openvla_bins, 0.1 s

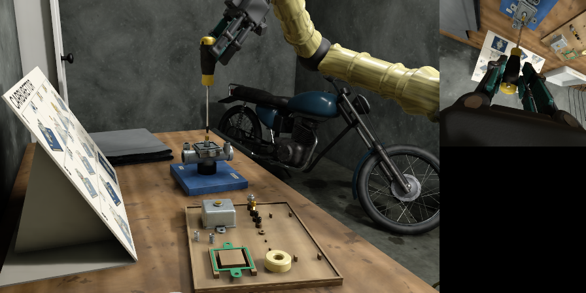R -7 -211 864, -58 81 -11, 51 26 -82, 32. Camera 1164, 1 -96 -28

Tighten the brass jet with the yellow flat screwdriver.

128 129 129 128 128 128 0
